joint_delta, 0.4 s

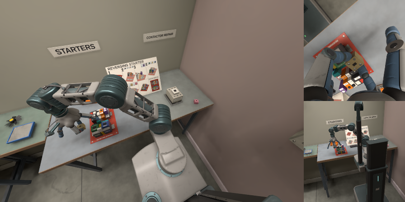R joints 2 -69 36 70 3 74 55, 421 419 129, 1 0 -100, 99 15 1, 25, tips 0 -21 156, 101 0 154, 0 23 157, -99 0 155. Torso joints 590. Base. Camera 10 133 696, 58 -25 -78, -40 -92 0

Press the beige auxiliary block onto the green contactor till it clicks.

R589429439618481445594485t500524486i498500501m500462474r502500501
